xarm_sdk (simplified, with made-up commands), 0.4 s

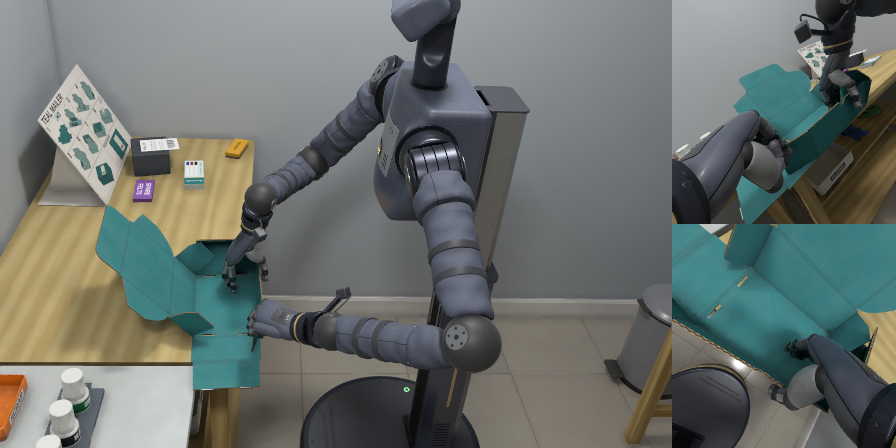R 399 -17 841, -43 -2 -90, 90 4 -43, 64, tips 19 25 124, 21 106 124, 4 103 126, -13 106 121, -28 104 102. L 380 192 874, 28 -46 -84, -80 37 -47, 0, tips 21 -45 80, 17 -48 125, 6 -44 74, -10 -40 66, -22 -39 60. Base. Camera 396 1326 1880, -11 -83 -54, -99 9 7
right.set_servo_cartesian([399.3, -17.2, 840.9, -154.8, 0.1, 92.3])
right.set_gripper_position(571)
right.move_thumb(18.7, 24.8, 124.4)
right.move_index(21.0, 105.7, 124.2)
right.move_middle(3.8, 102.8, 125.8)
right.move_ring(-12.8, 106.3, 121.4)
right.move_little(-28.4, 104.2, 102.3)
left.set_servo_cartesian([380.1, 192.1, 873.8, -151.0, -15.4, -123.2])
left.set_gripper_position(0)
left.move_thumb(21.3, -44.5, 80.3)
left.move_index(17.4, -48.0, 124.6)
left.move_middle(6.3, -43.7, 74.2)
left.move_ring(-9.7, -40.3, 66.2)
left.move_little(-22.3, -39.0, 59.6)
base.move(0.0, 0.0, 0.0)

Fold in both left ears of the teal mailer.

right.set_servo_cartesian([397.3, -18.0, 833.6, -152.9, 0.0, 92.5])
right.set_gripper_position(455)
right.move_thumb(20.8, 41.4, 122.7)
right.move_index(21.0, 105.9, 124.3)
right.move_middle(4.5, 113.1, 125.0)
right.move_ring(-12.7, 106.5, 121.4)
right.move_little(-27.9, 104.1, 102.1)
left.set_servo_cartesian([418.1, 176.2, 863.1, -156.8, -19.3, -122.9])
left.move_thumb(21.3, -44.5, 80.2)
left.move_index(17.5, -48.1, 124.6)
left.move_middle(6.5, -43.9, 74.9)
left.move_ring(-9.8, -40.4, 66.3)
left.move_little(-22.3, -38.9, 60.1)
